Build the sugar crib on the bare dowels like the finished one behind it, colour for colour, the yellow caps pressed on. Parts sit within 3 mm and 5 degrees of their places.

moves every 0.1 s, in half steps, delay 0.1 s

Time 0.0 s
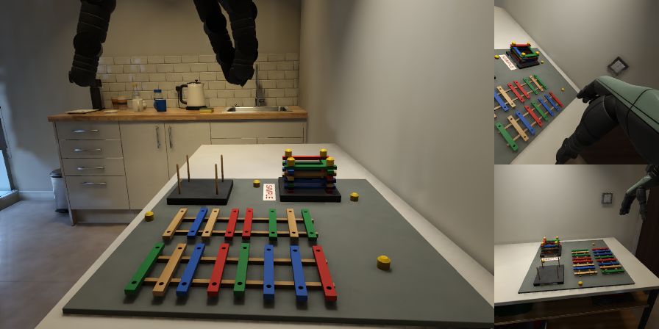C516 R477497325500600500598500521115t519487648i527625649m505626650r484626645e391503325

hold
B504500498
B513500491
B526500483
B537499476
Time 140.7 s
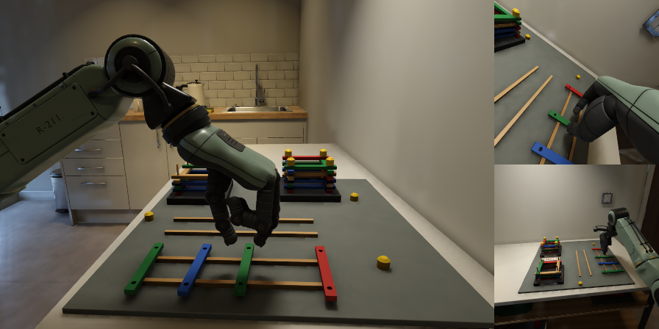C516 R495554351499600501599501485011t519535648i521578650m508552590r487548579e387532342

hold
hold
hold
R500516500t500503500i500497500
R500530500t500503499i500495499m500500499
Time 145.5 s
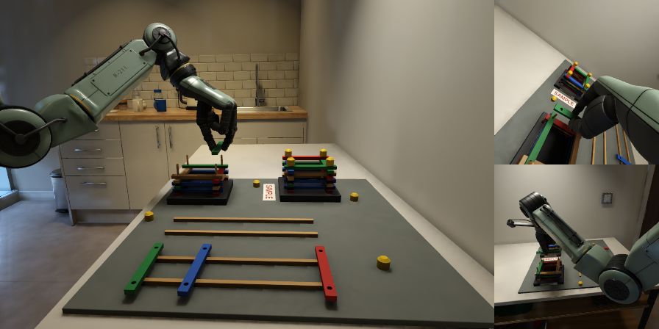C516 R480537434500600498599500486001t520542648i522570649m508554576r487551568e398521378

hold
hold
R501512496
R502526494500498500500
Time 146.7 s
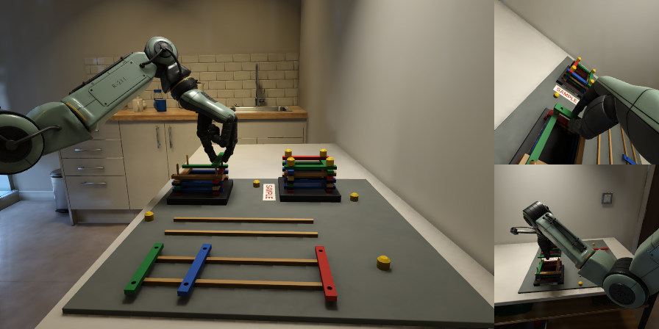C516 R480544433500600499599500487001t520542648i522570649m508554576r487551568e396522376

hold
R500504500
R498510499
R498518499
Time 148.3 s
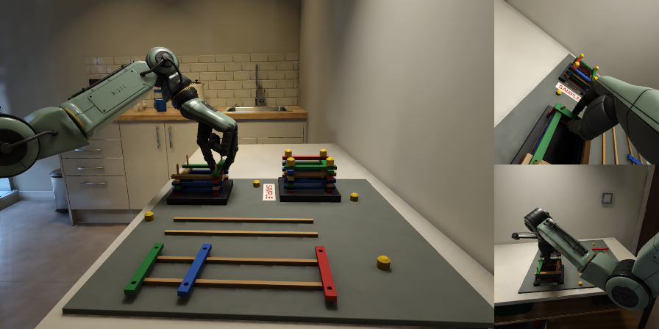C516 R480550433500600499599500487003t520540648i522572650m508554576r487551568e395523374

Rt501497500i500503500
hold
Rt500498500m500500502r500499502
Rt499498500i499502500m500501505r500498506
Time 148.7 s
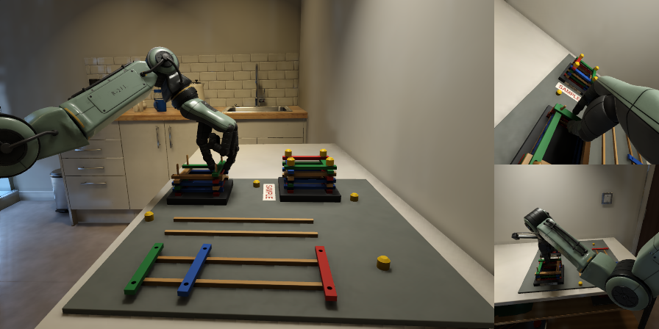C516 R480550433500600499599500487007t521538648i522574650m508554576r487551568e395523374

Rm500499508r500499506
Rm500496507r500499507
R498496499i500501500m500498505r500499506
R498486499t500499500m500499504r500499505
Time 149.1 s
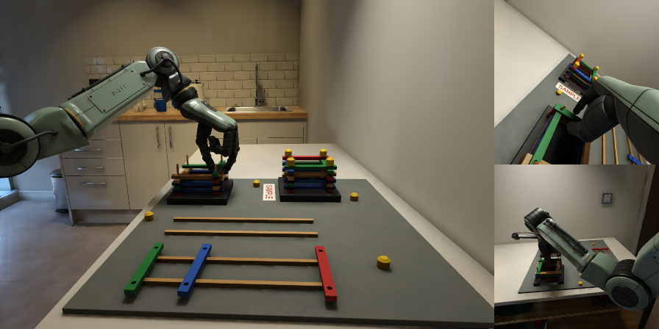C516 R480549433500600499599500487008t520536648i521576650m508551585r487549576e395523374

R499474497
R500456486m500500503
R500444471m500501502
R499458446
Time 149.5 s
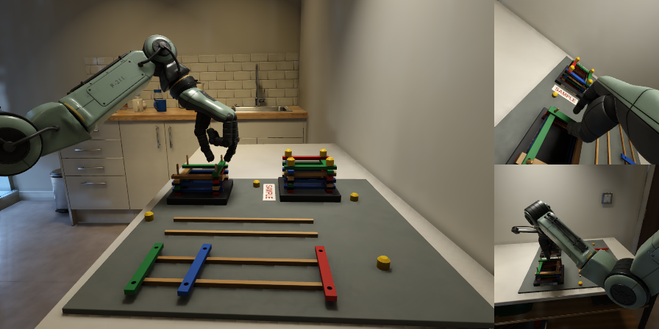C516 R480542431500600499599500487009t520536648i521577650m508551588r487549579e396523375

R498476421
R497492406
R498500401500502500500
R497506398
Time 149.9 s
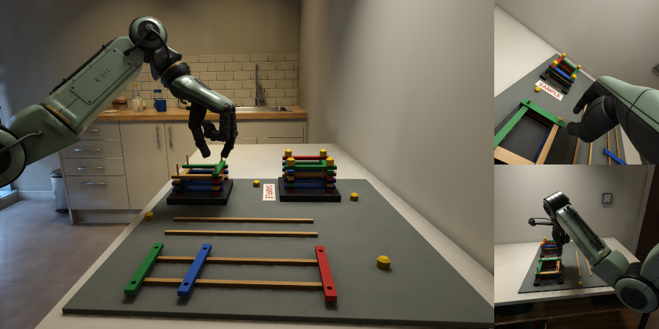C516 R479537416500600499599500487010t520536648i521577650m508552589r487549579e394526367

R498510401
R497518403499502502500
R497522403
R497524403500502500500
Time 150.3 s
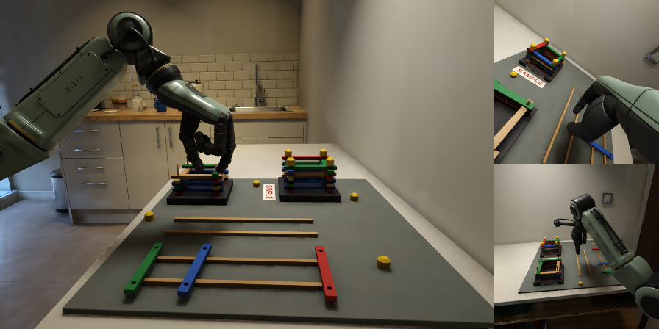C516 R478540391500600500599500486010t520536648i521577650m508552589r487549579e388530356

R498526404
R498528404500502500500
R497526406
R496526410498502499500
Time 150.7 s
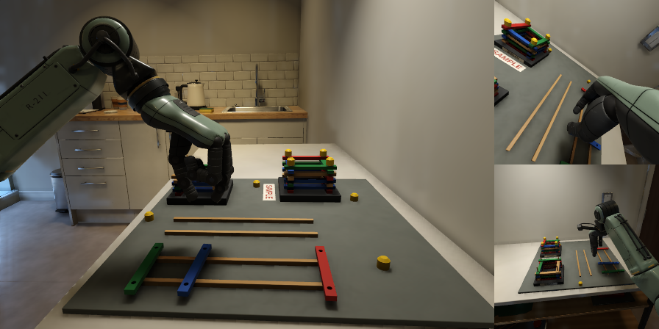C516 R478546369500600501599500485010t520536648i521577650m508552589r487549579e379533346

R498526418
R498528436
R499530456
R499528477
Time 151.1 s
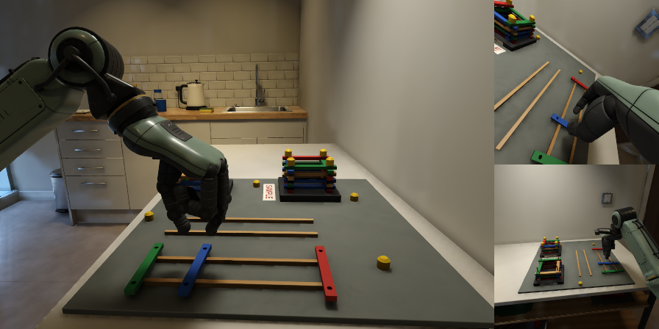C516 R477552353500600500599500484010t520536648i521577650m508552589r487549579e372534341

R500518493
R500508500
R500504500
hold
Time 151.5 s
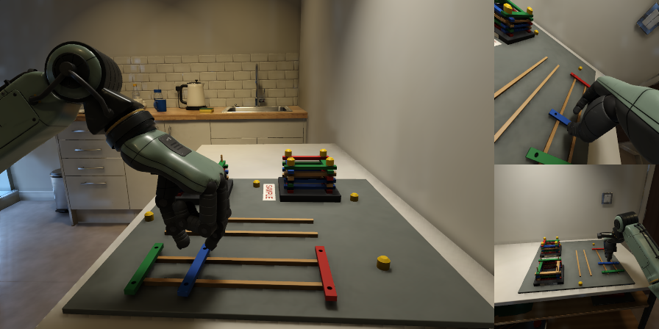C516 R477555351500600500599500484010t520536648i521577650m508552589r487549579e369535341

hold
R500514500500502500500
R500530500t500499500
R500534500t500503500i500496499m500500499r500500499
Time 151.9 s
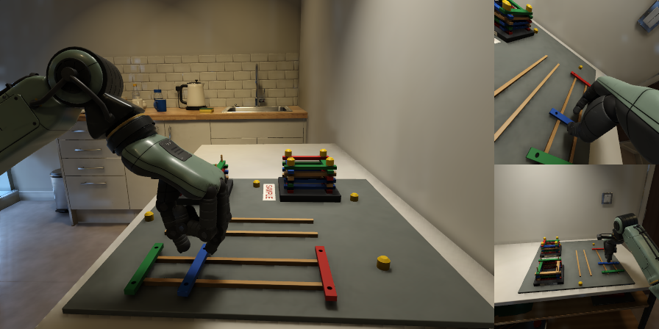C516 R477557351500600500599500483010t520536648i521577650m508552589r487549579e369535341

R500528500t500499500i499500500m499500500r500500501
R500520500
R500514500t500503500i500497500r500500499
R500508500t500509498i501492498m500500497r500500496
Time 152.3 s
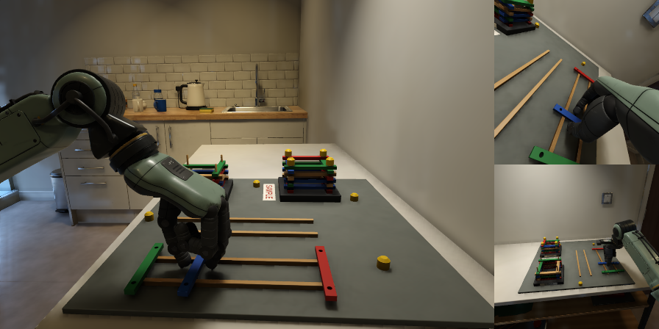C516 R477564351500600500599500483010t520535648i521577650m508552589r487549580e366535340

Rt501512497i502489497m501500496
Rt500498501i500502501m500500501r500500502
Rt500498501i500502501r500500503
Rt500503500i500496499m500501500r500500499
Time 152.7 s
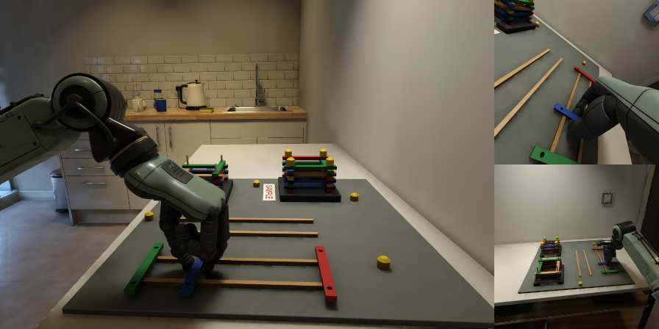C516 R477564351500600500599500483003t520540648i522573649m508552588r487549578e366535340

Rt501511497i501489497m500500496r500500496
hold
Rt501510497i501491497m500500496r500500497
Rm500500496r500500497
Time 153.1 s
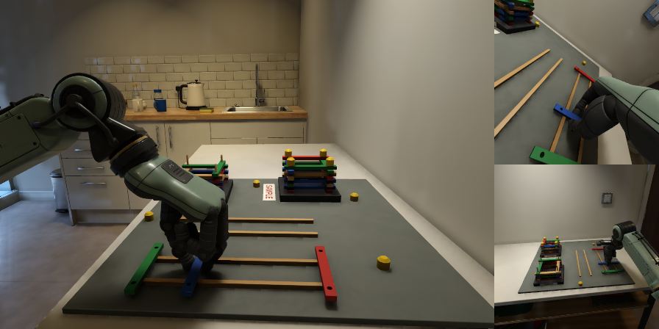C516 R477564351500600500599500483000t520542648i522570649m508552585r487549575e366535340

Rm500500496r500500497
R500498500m500500496r500501497
R500486500m500500496r500501497
R498470506
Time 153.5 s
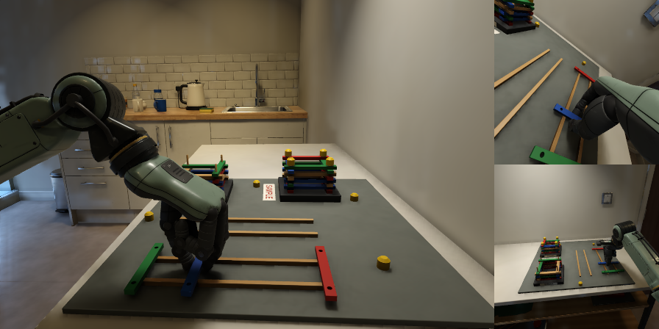C516 R477564351500600500599500483000t520542648i522570649m508553580r487549571e366535340

R495450525m500501497r500501497
R489436548
R484438569
R480448586r500501499
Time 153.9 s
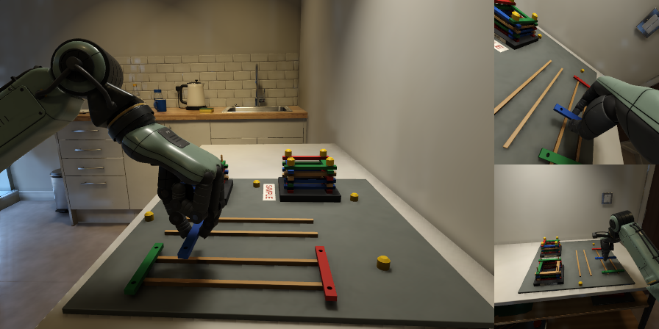C516 R476552358501600500599499483001t520542648i522570649m508554576r487550568e370535341

R478452592
R478454592501498503500
R477458593
R479462595500498500500
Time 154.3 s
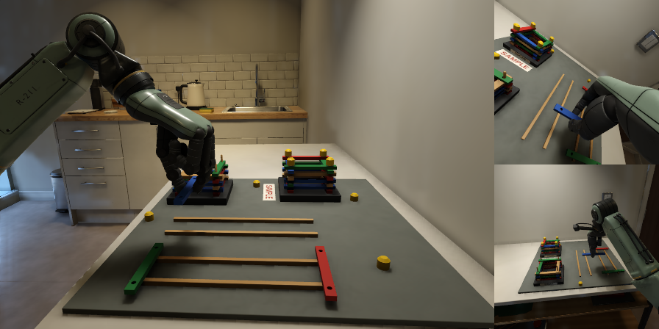C516 R471542378500600499599500484001t520542648i522570649m508554576r487551567e376534346

R477470596500498500500
R475478599
R476488602501498503500
R477496601
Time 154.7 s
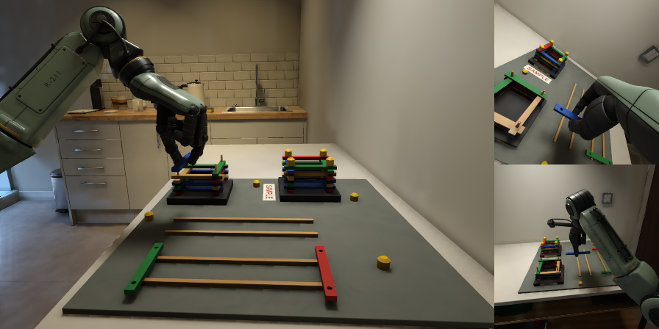C516 R465536400501600499599499485001t520542648i522570649m508554576r487551567e382532356

R478500599500498500500
R477500596
R479500587502498501500
R481500574
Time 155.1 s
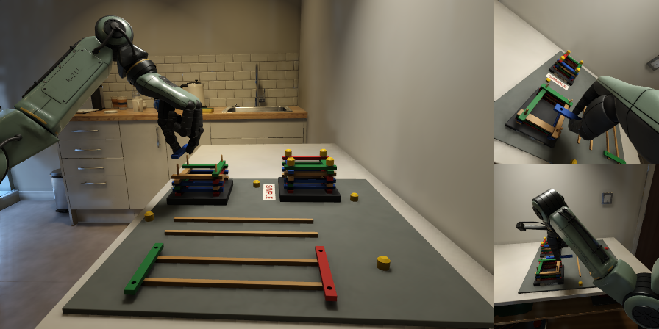C516 R461536420500600498599499485001t520542648i522570649m508554576r487551567e385528367

R486502556
R490506542
R495510525
R499512509
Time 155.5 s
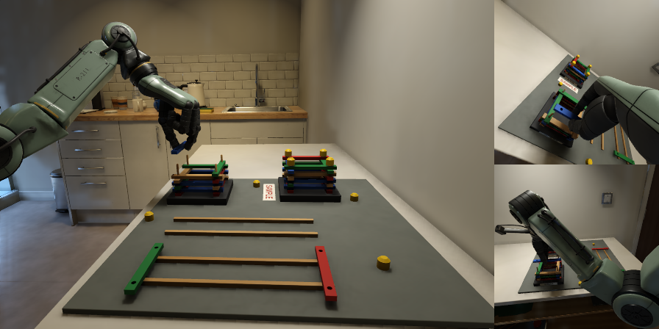C516 R458536433500600498599500486001t520542648i522570649m508554576r487551567e386526374

hold
hold
R500500500
hold
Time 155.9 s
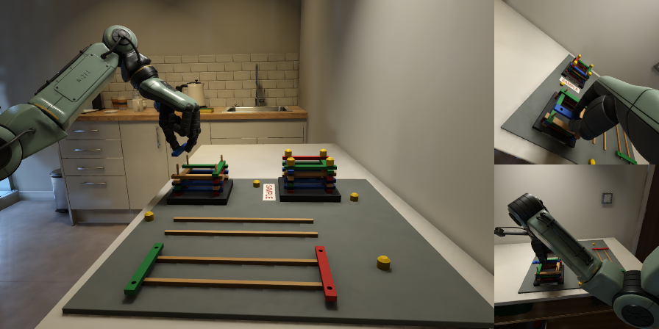C516 R457538434500600499599500486001t520542648i522570649m508554576r487551567e386526374

R500502500
R500512500500498500500
R500522500
R500524500
R500520500
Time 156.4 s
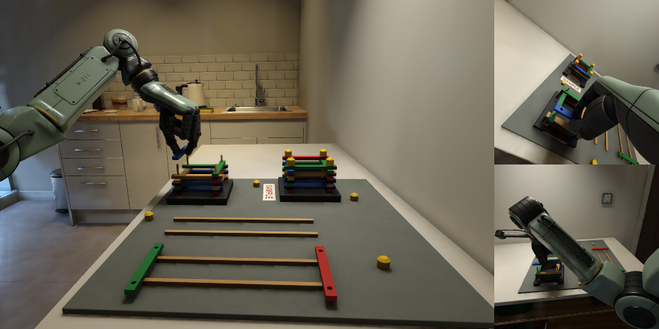C516 R457541435500600499599500487001t520542648i522570649m508554576r487551567e385526373

R500514500
R500510500
R500506500
hold
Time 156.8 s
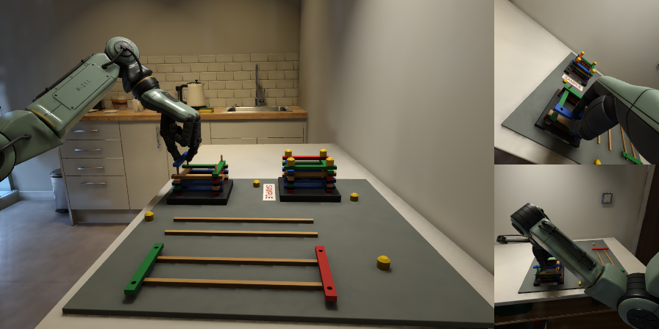C516 R458544435500600499599500487001t520542648i522570649m508554576r487551567e384527372

hold
R500504500
R500510500
R501518498
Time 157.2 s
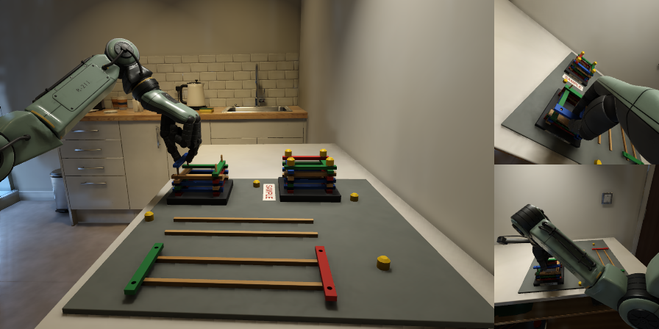C516 R458545435500600499599500487001t520542648i522570649m508554576r487551567e384527372

R501522498
R500518500
R500510500
R500504500
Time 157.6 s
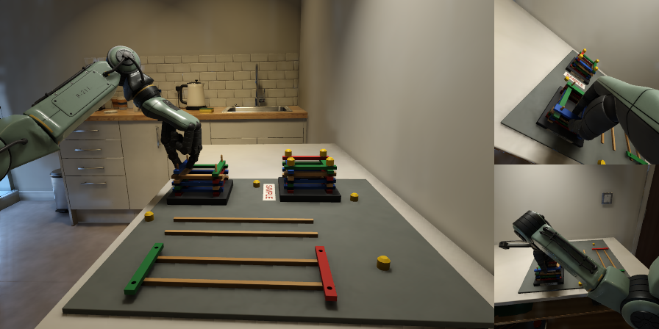C516 R458549435500600499599500487001t520542648i522570649m508554576r487551567e383528370

R500502500
hold
hold
Rt501507498i501493498
Rt500502499i500498499
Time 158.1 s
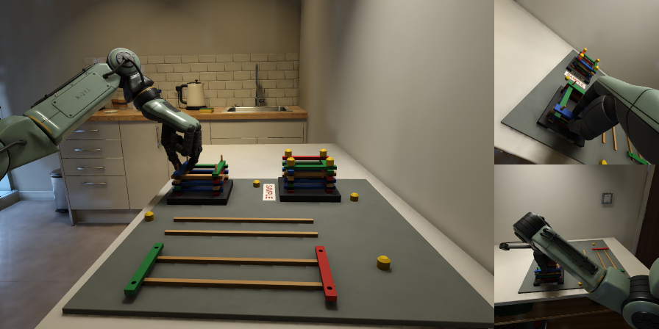C516 R458550435500600499599500487001t520542648i522570649m508554576r487551567e383528370

R500498500t500499500i500501500
hold
Rt500499500i500501500
Ri500501500
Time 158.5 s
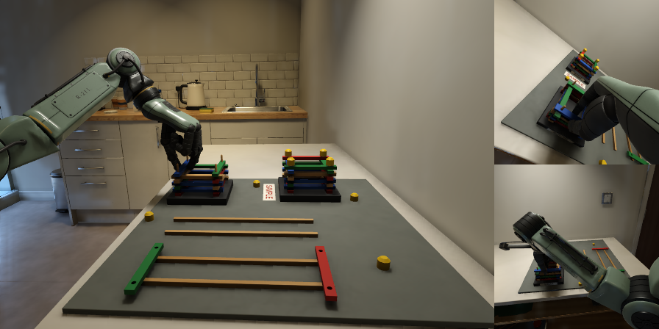C516 R458549435500600499599500487003t519540648i522572649m508554576r487551567e383528370

Rt500499500
hold
hold
Rt500498500i499502500m500500502r500498505
R500498500t500497501i499503501m500499509r500497508
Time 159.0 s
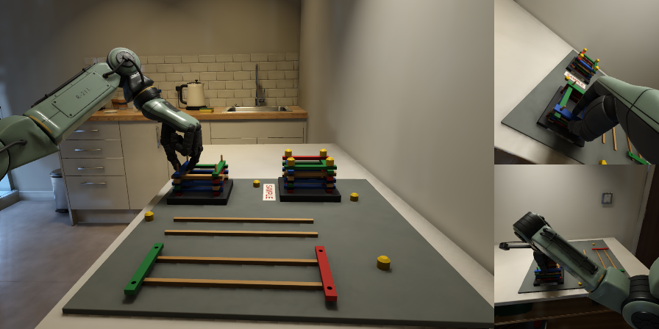C516 R458549435500600499599500487005t519539648i522572649m508554576r487551567e383528370

R500486500t500497501i499504501m500499506r500497508
R502470497r500499507
R509454487m500499505
R519446472
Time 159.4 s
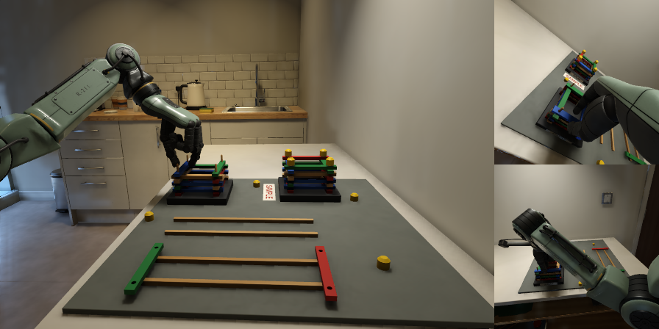C516 R458547435500600499599500487009t519536649i521576650m508552583r487548576e384528371

R536460452r500500501
R551478433m500501502
R559492422m500501502r500500501
R563498419
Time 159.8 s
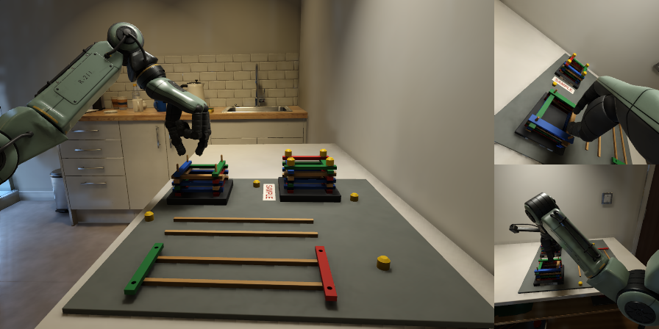C516 R465537424500600499599500487009t519536649i521577650m508552588r487548579e388527369

R561500418
R561502418
R561508418
R561512418
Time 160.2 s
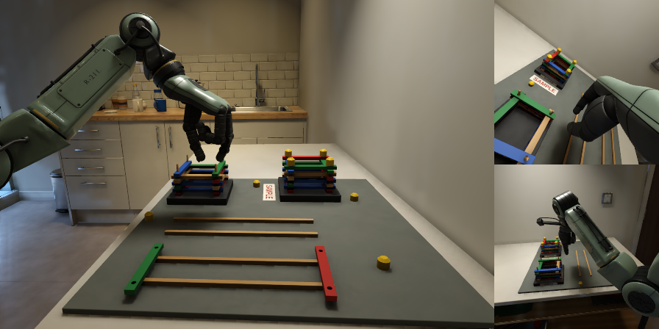C516 R479537406499600499599501487010t519536649i521577650m508552589r487548580e392528362

R561516418501500498500
R563518419
R561520418
R560520420
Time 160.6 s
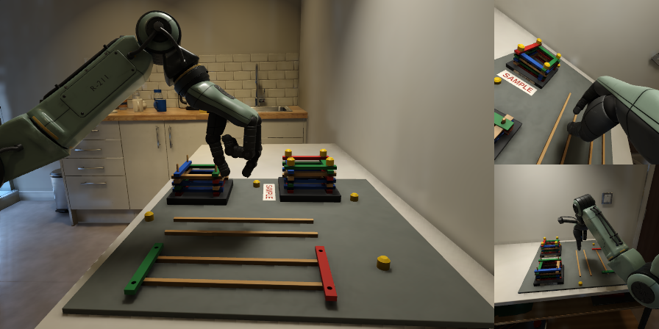C516 R491540390499600500599501487010t519536649i521577650m508552589r487548580e396528356

R560520420
R560520420
R562520421
R561518423
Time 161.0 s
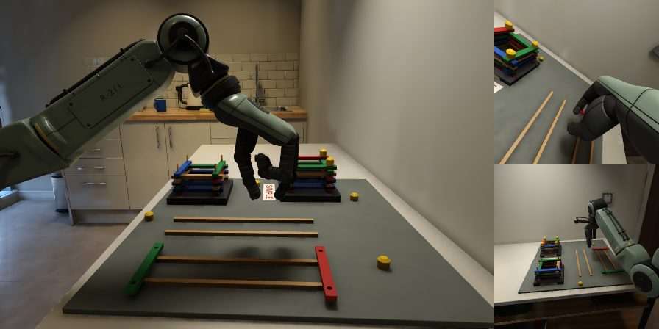C516 R507545370499600500599501487010t519536649i521577650m508552589r487548580e402527350

R558518423
R553520430
R543524445
R531526463
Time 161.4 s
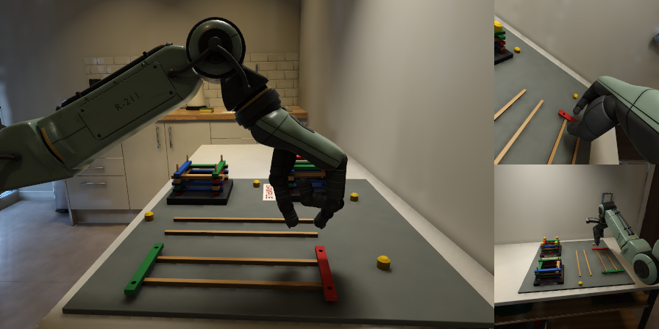C516 R519550353499600500599501487010t519536649i521577650m508552589r487548580e409524344

R517524483
R506518495
R500510500
hold
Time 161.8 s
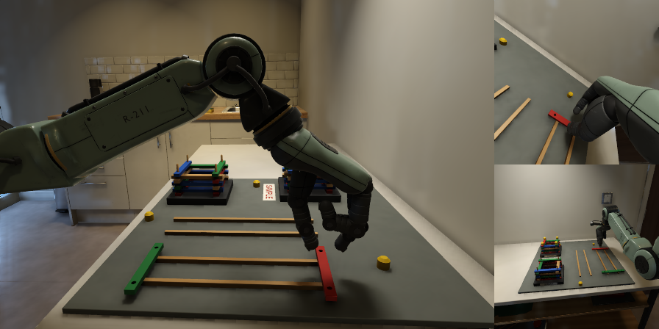C516 R524555347500600500599500487010t519536649i521577650m508552589r487548580e411523342

hold
R500514500t500502500i500498500
R497530501t501503499i501497499
R497534501t501507498i501493498m500500498r500501498
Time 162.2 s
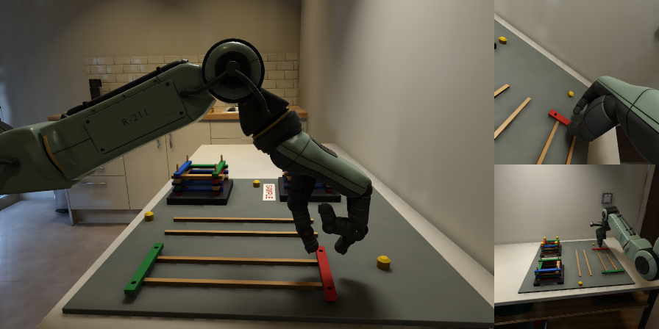C516 R524557347500600500599500487009t519536649i521577650m508552589r487548580e411523342

R500530500t500501500i500499500m500500501r500501500
R500524500t500503500i500497500m500500499r500500499
R500516500t500506498i501494498m500500497r500500496
Rt500498501i500502501m500500501r500500501
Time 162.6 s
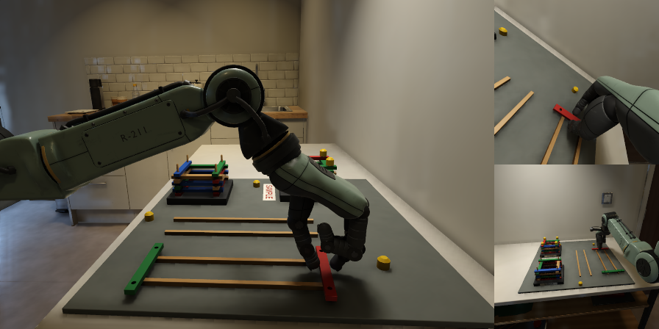C516 R524563347500600500599500487003t520540648i521573649m508552589r487549579e409524342

Rt500496501r500500502
Ri499504501
hold
Rt500502500i500498500
